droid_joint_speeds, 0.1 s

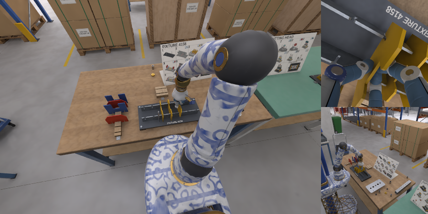R joints 30 15 25 127 -11 41 -85, 404 -47 102, -1 -2 -100, 3 100 -2, 0, tips 0 -9 146, 5 5 145, -5 5 145. Torso joints 522. Base. Camera 10 139 713, 54 -10 -83, -18 -98 0

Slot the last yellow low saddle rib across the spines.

[-0.01, 0.06, -0.03, 0.02, -0.05, -0.07, 0.02, 0.78, 0.000, 0.000, 0.000, 0.000, 0.000, 0.000, 0.000, 0.000, 0.000, 0.000, 0.000, 0.000, 0.00]
